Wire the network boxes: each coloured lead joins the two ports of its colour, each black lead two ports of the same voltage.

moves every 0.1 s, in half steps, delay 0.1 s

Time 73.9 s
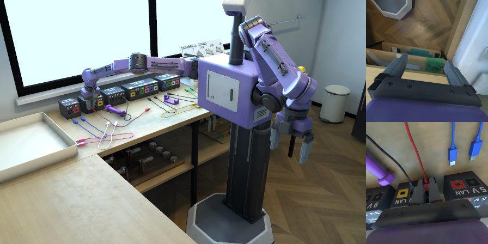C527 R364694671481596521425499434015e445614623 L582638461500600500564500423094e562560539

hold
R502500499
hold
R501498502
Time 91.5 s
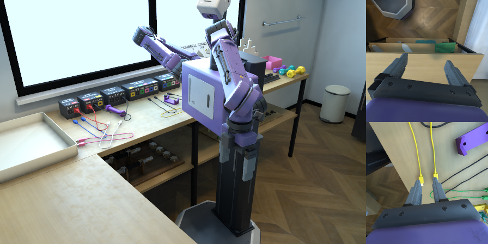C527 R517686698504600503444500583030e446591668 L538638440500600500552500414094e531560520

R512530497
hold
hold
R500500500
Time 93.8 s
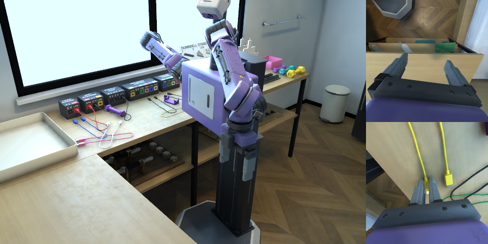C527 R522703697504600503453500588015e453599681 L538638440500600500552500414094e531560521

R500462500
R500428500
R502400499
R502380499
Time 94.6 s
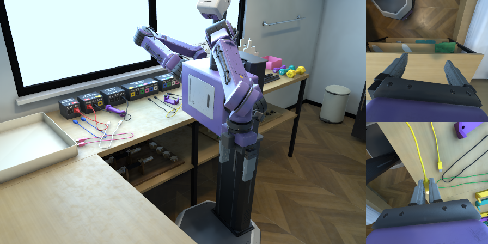C527 R522673697504600503453499588015e446591667 L538638440500600500552500414094e531560521

R485372503500488500500e483478449
R462384508500470500500e480478437
R438402512498452501500e477480424
R414436515497434499500e476484413
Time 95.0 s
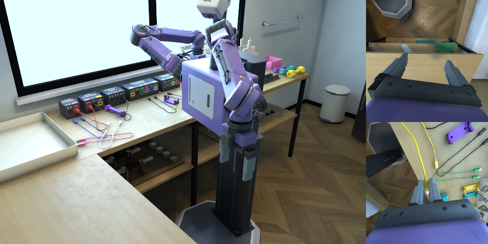C527 R518651698504600504444499583015e443587658 L538638440500600500552500414094e531560521

R401468517498424501500e478490412
R393494520500418500500e483496416
R392508521498416501500e486498423
R392514521498416501500e491498432
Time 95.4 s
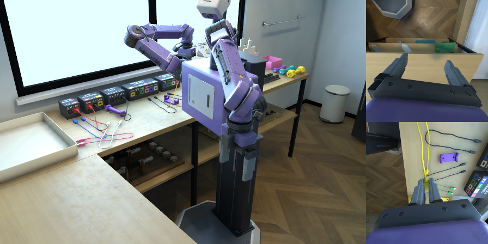C527 R501646700503600505414500550015e439585642 L538638440500600500552500414094e531560521

R392516521499416503500e497496440
R392514521501416502500e499496448
R392514521501416502500e499498455
R391516519501416502500e500498464
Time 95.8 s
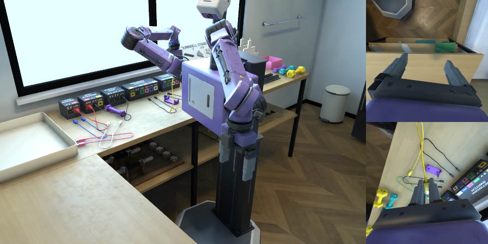C527 R482648703501600505400501502015e438585631 L538638440500600500552500414094e531560521

R389518520499416503500e501500473
R384526521498422501500
R380534521498430501500
R380548521501444502500
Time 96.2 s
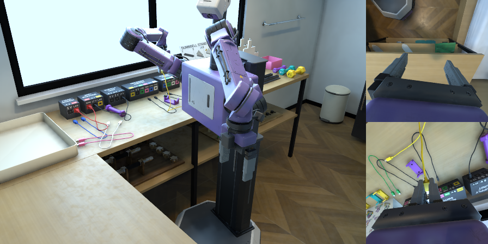C527 R463652706498600504411500455015e438585625 L538638440500600500552500414094e531560520

R382558520501460502500e486522504
R386568520501476502500e481532510
R391574519e478536517
R401582520e479538523
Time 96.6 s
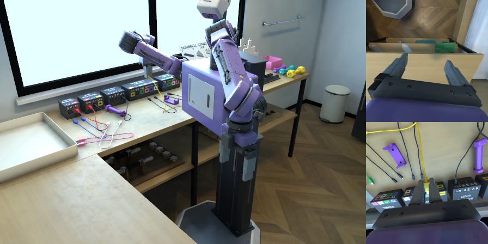C527 R442662709498600504424501435015e436589625 L538638440500600500552500414094e531560520

R413588517499498503500e479540526
R435596514e480544528
R456598510e481546526
R477600508e483546525
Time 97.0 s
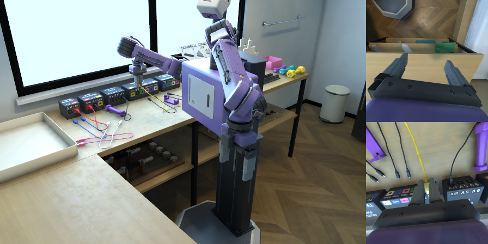C527 R428677712497600503425500434015e432596630 L538638440500600500552500414094e531560520

R488594508e486544526
R488570515
R484542520
R485516517
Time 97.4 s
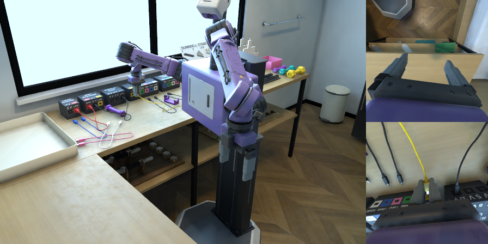C527 R425692714497600503425500434015e429603634 L538638440500600500552500414094e531560520

hold
hold
hold
hold
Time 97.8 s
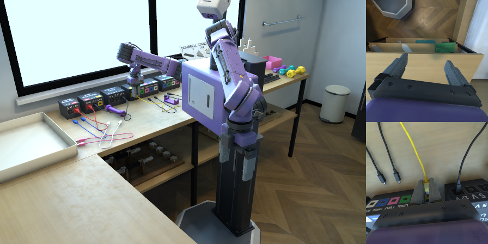C527 R424694715497600503425500434015e429605637 L538638440500600500552500414094e531560520

hold
R496500508
R490500514503500501500
R483500521
R480502525504500502500
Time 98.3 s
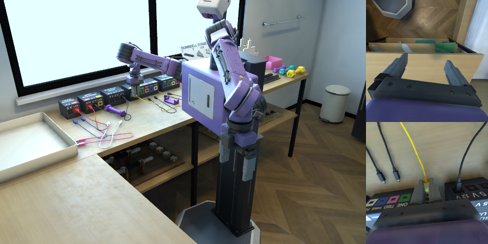C527 R423694717496600504425500434015e429605638 L538638440500600500552500414094e531560521

R477502527505500504500
R479500526
R480500525
R485500517
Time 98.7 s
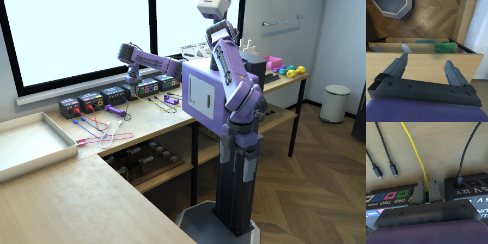C527 R420694719496600504425500434015e429606640 L539638439500600500552500414094e531560520

R489500512
R493500507504502502500
R497500502e497502492
R502500499501502502500e497504488
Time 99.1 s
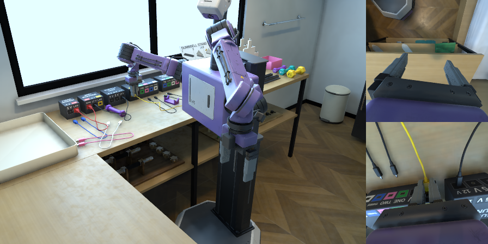C527 R420694719497600504425500434015e429606641 L538638440500600500552500414094e531560520

Re497504492
R502500499500500500500
hold
hold
hold
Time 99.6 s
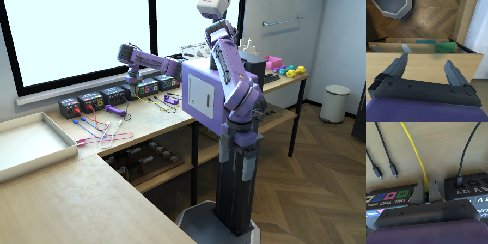C527 R420694719496600504425500434015e429606640 L538638440500600500552500414094e531560520

R502500499500500500510
hold
hold
hold
R502492496
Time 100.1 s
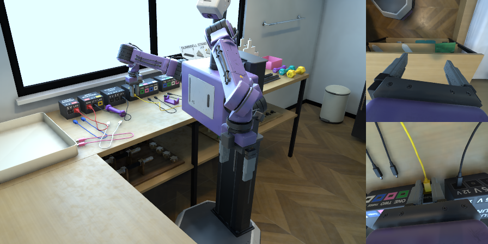C527 R421694719496600504425500434025e429606640 L538638440500600500552500414094e531560520

R506476491
R520458487500506500500
R543444481500518500500
R575448479500536500500
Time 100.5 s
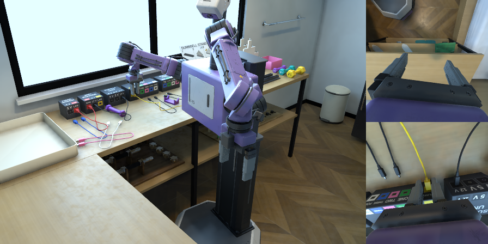C527 R422689718496600505423500436025e429604638 L538638440500600500552500414094e531560520

R606466483499554498500e507476481
R627486489499568498505e505488497
R635498490499576498500e504496514
R636502492499580498500e505492523
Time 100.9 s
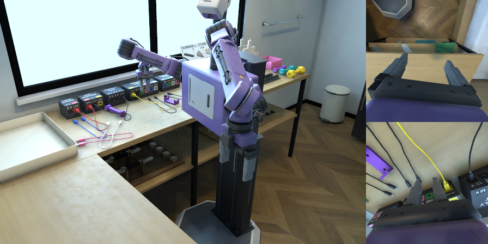C527 R441683715498600506407500464030e431599634 L538638440500600500552500414094e531560521

R638500491500580500500e506494532
R638500491500578500500e507496541
R639500490500578500500e510500551
R638500491499578498500e512504562
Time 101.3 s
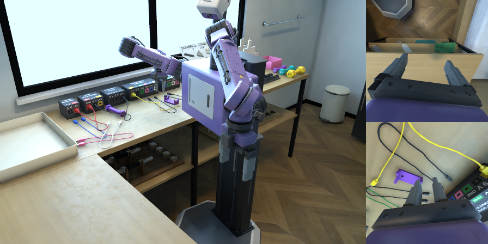C527 R465684714500600506401499512030e432598639 L538638440500600500552500414094e531560521

R636500492499580498500e516506568
R635500490499578498500e522510577
R637500489500578500500e526514583
R634506489500576500500
